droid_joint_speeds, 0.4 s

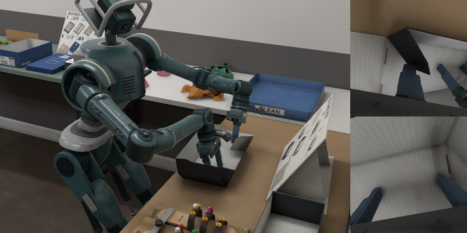R joints 67 26 -81 101 -126 87 74, 475 -68 16, 28 0 -96, -1 -100 0, 99. L joints 57 36 -56 92 -99 84 46, 495 115 56, 1 -42 -91, 0 -91 42, 0. Torso joints 347. Base. Camera 841 -1483 853, -32 86 -40, 93 36 2

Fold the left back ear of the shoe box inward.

[0.00, 0.00, 0.00, 0.00, 0.00, 0.00, 0.00, 0.09, -0.05, 0.18, 0.06, 0.04, 0.08, 0.00, -0.14, 0.64, 0.000, 0.000, 0.000, 0.000]
